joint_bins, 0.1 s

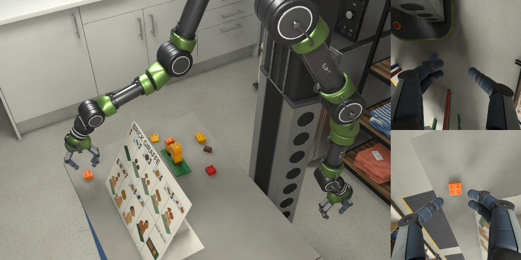R joints -10 20 57 -9 -38 -166, 627 -132 877, -1 0 -100, -100 -2 1, 46, tips 0 -32 145, 12 31 146, -12 31 147. L joints -7 -41 43 0 -43 0, -238 262 684, -2 0 -100, -99 13 2, 46, tips 0 32 145, 12 -31 147, -12 -31 147. Torso joints 814. Base. Camera 551 972 1985, -23 -70 -68, -95 33 -2

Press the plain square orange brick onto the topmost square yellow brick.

128 128 127 128 129 128 93 128 128 128 128 128 128 128 128 128 128 128 128 128 128 128 93 128 128 128 128 128 128 128 128 128 128 128 128 128
